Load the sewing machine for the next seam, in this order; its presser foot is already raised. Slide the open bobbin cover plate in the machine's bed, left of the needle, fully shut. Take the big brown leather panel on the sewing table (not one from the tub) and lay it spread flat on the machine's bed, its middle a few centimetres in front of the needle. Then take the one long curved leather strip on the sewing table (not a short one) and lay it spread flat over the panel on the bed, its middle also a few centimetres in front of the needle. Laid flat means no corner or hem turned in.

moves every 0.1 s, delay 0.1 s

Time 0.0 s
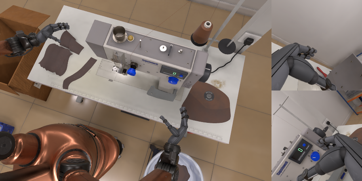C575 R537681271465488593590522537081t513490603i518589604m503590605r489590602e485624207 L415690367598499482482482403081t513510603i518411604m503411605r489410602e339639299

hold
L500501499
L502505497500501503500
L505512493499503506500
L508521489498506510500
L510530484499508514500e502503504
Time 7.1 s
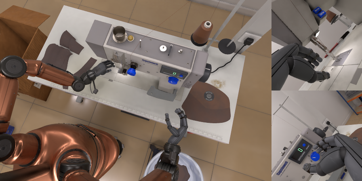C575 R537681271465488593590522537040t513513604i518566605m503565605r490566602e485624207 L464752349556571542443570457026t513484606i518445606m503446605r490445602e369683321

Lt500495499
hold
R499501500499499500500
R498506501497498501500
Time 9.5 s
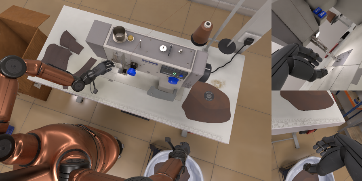C575 R554752240476597508594521527040t513513604i518566605m503565605r490566602e503639209 L464752349556571542443570457018t513476605i518445606m503446605r490445602e369683321

R530495516500486478500e508510503
R525493520503486480500e508510502
R518492523504485482500e507509502
R513491523505486484500e506508502
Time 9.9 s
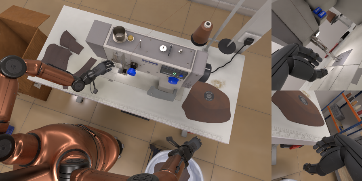C575 R569751245507600506589491545040t513513604i518566605m503565605r490566602e506643210 L464752349556571542443570457018t513476605i518445606m503446605r490445602e369683321

R508491523506487487500e505508502
R504492521506488490500e505507501
R501494518505490493500e504506501
R500495514504492494500e503505501
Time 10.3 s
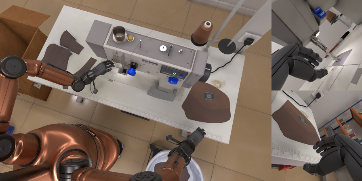C575 R574747256525596517574470560040t513513604i518566605m503565605r490566602e509646211 L464752349556571542443570457018t513476605i518445606m503446605r490445602e369683321

R500496510503494496500e503504500
R500497506502496498500e502502500
hold
hold
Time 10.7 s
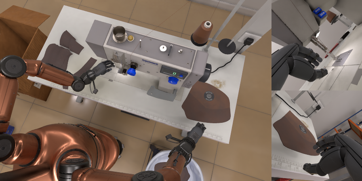C575 R574745260529593523566463565040t513513604i518566605m503565605r490566602e510648211 L464751349556571542443570457018t513476605i518445606m503446605r490445602e369683321

hold
R502501507503499497500 L494500492t500503500i500497500m500496500r500497500
R504502516507498495500 L486499483t500513500i500487500m500487500r500489500
R506502525510496493500 L477497476501500499500r500489500
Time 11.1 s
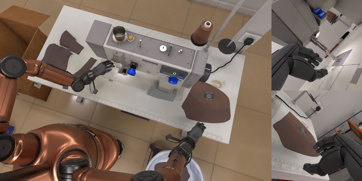C575 R575746262530592525565461565040t513513604i518566605m503565605r490566602e510649211 L463752348556571542443570457019t513477605i518445606m503445605r490444602e369683321

R508502529511495491500 L469494472r500491500e475495501
R509503532512495490500 L463491474501500498500e470493500
R509503532512496491500 L459487479502501497500m500499500
R509503531512496491500 L456489485502502498500
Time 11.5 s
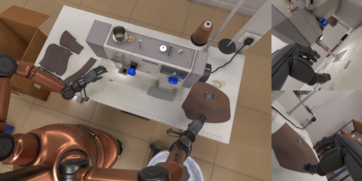C575 R578747274539583541555444562040t513513604i518566605m503565605r490566602e516658214 L451749337558569543445572458043t513489605i518433606m503433605r490433602e359680322

R508503529512495491500 L453493490501503498500
R506503522509496493500 L452497496501505499500
R505502515506498495500 L451501500501506500500
R503500508 L450503502500506500500
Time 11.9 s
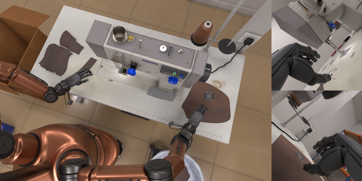C575 R582748287545570556544428555040t513513604i518566605m503565605r490566602e520671218 L431746332561567542445574462044t513489605i518432606m503433605r490432602e343674319

R500500502501500499500 L451503503500506500500
R500499500 L454503503500506500500
L458503502500506500500
L468502502500504500500
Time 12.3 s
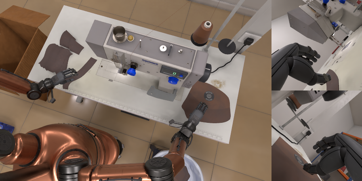C575 R583748289546567558541426553040t513513604i518566605m503565605r490566602e521674219 L410747333565567537442574467044t513489605i518432606m503433605r490432602e328669313

L479501501500503500500
L490501500
L497500500
hold
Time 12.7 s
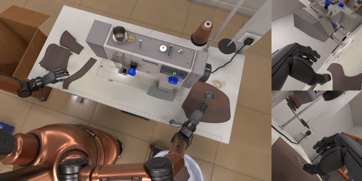C575 R583748289546567558541426553040t513513604i518566605m503565605r490566602e521674219 L400748333566567534440574470044t513489605i518432606m503433605r490432602e322667309

hold
hold
R504504504498500502500
R507509509497500503500
R506512509496500503500
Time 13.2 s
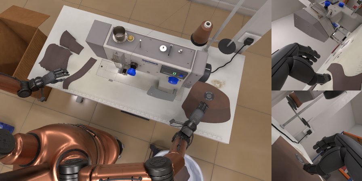C575 R584749290545569557543428554040t513513604i518566605m503565605r490566602e521674219 L400748333566567534440574470044t513489605i518432606m503433605r490432602e322667309

R504513505497500502500
R502512501498500501500
R500512501498500502500
R500507501
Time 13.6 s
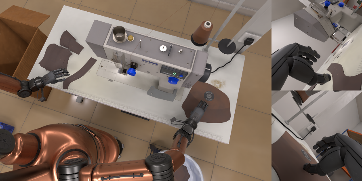C575 R586755292543572554545431557040t513513604i518566605m503565605r490566602e521678222 L400748333566567534440574470044t513489605i518432606m503433605r490432602e322667309

hold
hold
Rt500496501
R499502498
R496502490t500495501
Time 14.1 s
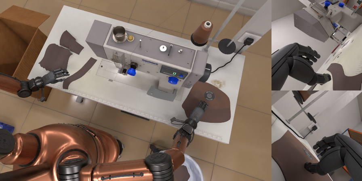C575 R586756292542573554545432557037t513516604i518566605m503565605r490566602e521679222 L400748333566567534440574470044t513489605i518432606m503433605r490432602e322667309

R493503480500500499500t499494500
R491503470501500499500t499492500
R490503465
R489502463501500500500t499491500
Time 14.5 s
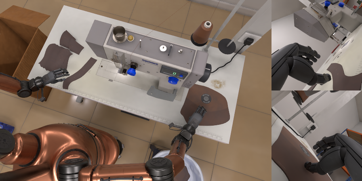C575 R583756283543572554545431557036t513517604i518566605m503565605r490566602e521677218 L400748333566567534440574470044t513489605i518432606m503433605r490432602e322667309

R488502464501500499500t499490501
R490503469t499489501
R492503475
R495503483500500500500t499488500
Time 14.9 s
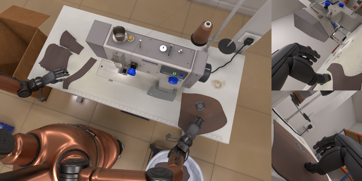C575 R578756270544571555544429556037t513516604i518566605m503565605r490566602e521673211 L400748333566567534440574470044t513489605i518432606m503433605r490432602e322667309

R497502490
R498497495501500500500t499487500
R499491497t499487500e498494494
R499486499
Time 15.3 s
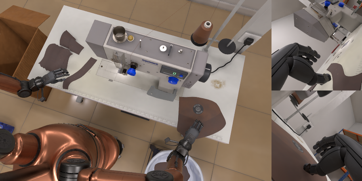C575 R577754266544570556544429555042t512511604i518566605m503565605r490566602e520672208 L400748333566567534440574470044t513489605i518432606m503433605r490432602e322667309

R499484499501500499500t500497500
R500489500t501506500
R500496500t501509500
R500499500
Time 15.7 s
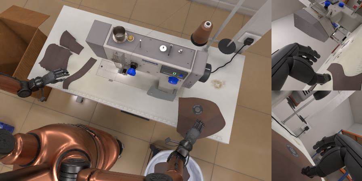C575 R577750266545570556543428554046t512507604i518566605m503565605r490566602e519668207 L400748333566567534440574470044t513489605i518432606m503433605r490432602e322667309

hold
hold
hold
R494500486
R487500473500499500500
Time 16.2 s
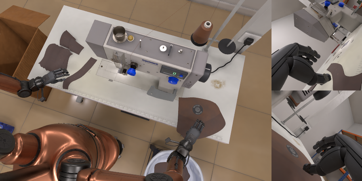C575 R577749266545569556543428554041t513512604i518566605m503565605r490566602e519668207 L400748333566567534440574470044t513489605i518432606m503433605r490432602e322667309

R484500467501498499500
R484501467502497498500
R484501467503497498500
R484503468503497498500
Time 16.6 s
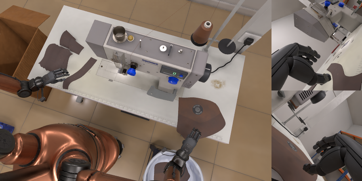C575 R571749254544568558541427554041t513512604i518566605m503565605r490566602e517666200 L400748333566567534440574470044t513489605i518432606m503433605r490432602e322667309

R488514476503497498500
R493527486503497499500
R497534494503497499500
R499533499503497498500
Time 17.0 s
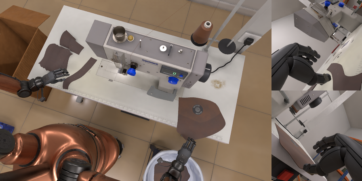C575 R566755244544564563537423553041t513512604i518566605m503565605r490566602e518673194 L400748333566567534440574470044t513489605i518432606m503433605r490432602e322667309

R503520507
R507506514
R509497520
R509495520
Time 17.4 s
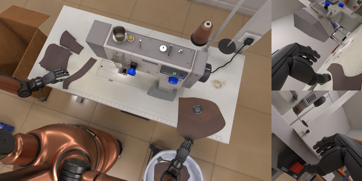C575 R567764246543562566534421552041t513512604i518566605m503565605r490566602e520683195 L400748333566567534440574470044t513489605i518432606m503433605r490432602e322667309

R506496512
R502498504
R500499500
hold
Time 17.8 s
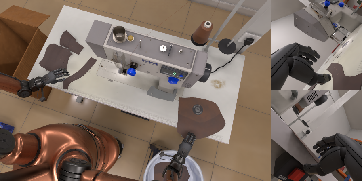C575 R569763252543562566534421552041t513512604i518566605m503565605r490566602e521683198 L400748333566567534440574470044t513489605i518432606m503433605r490432602e322667309

Rt500505500i500495500m500495500r500495500
hold
Ri500495500m500495500r500495500
Rt500504500i500495500m500495500r500494500
Rt500504500i500496500m500495500r500494500
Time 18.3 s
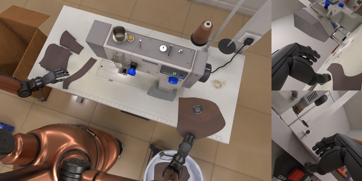C575 R569763252543562566534421552032t513517604i518561605m503561605r490562602e521683198 L400748333566567534440574470044t513489605i518432606m503433605r490432602e322667309

Rt500504500i500495500m500495500r500494500
Rt500504500i500495500m500494500r500494500
Rt500504500i500495500m500494500r500494500
Rt500504500i500495500m500494500r500494500
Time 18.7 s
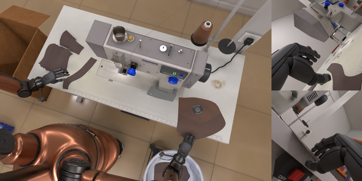C575 R569763252543562566534421552021t513521604i518555605m503554606r490554602e521683198 L400748333566567534440574470044t513489605i518432606m503433605r490432602e322667309

Rt500504500i500495500m500494500r500494500
Rt500504500i500495500m500494500r500494500
Rt500505500i500495500m500494500r500494500
Rt499505500i500495500m500494499r500494499
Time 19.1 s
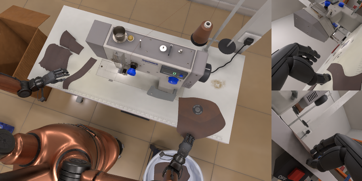C575 R569763252543562566534421552010t513525605i518549605m503547606r490547603e521683198 L400748333566567534440574470044t513489605i518432606m503433605r490432602e322667309

Rt499505500i500495500m500494499r500494499
Rt500505500i500494500m500494500r500495500
Rt500506500i500494499m500495500
Rt500507499i500494498
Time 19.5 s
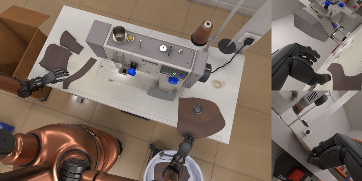C575 R569763252543562566534421552001t512530605i518544606m503541606r489540602e521683198 L400748333566567534440574470044t513489605i518432606m503433605r490432602e322667309

Rt500507499i500497499
Rt502522492i498488495m501492496
Rt505537480i497479489m502488492
R500498499t508546468i497472483m503484489
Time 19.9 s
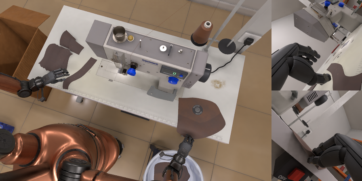C575 R569763252543562566534421552000t512530606i516541605m503541607r489538602e521683198 L400748333566567534440574470044t513489605i518432606m503433605r490432602e322667309

R497490496500499500500m503484489
R493480492
R490471488500498500500
R489467486500498500500
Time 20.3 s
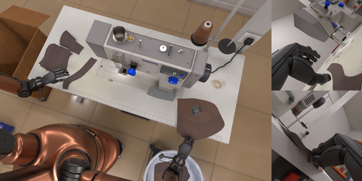C575 R567757249542562566533421552000t513531605i518540605m503540606r489538602e520678197 L400748333566567534440574470044t513489605i518432606m503433605r490432602e322667309

R491472488500498500500
R493480491
R497489495
Re498498496
